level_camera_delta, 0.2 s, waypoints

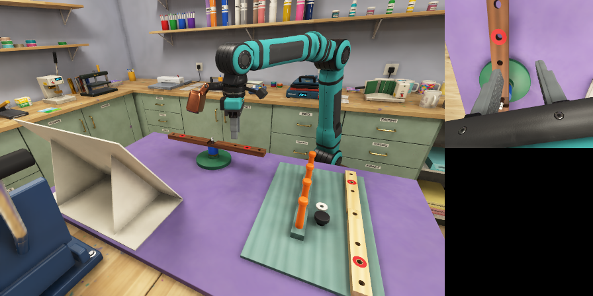R 30 284 647, 0 100 0, -20 0 -98, 44. Camera 440, -2 47 88, 100 5 0

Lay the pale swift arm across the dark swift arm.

R577502422500459499500
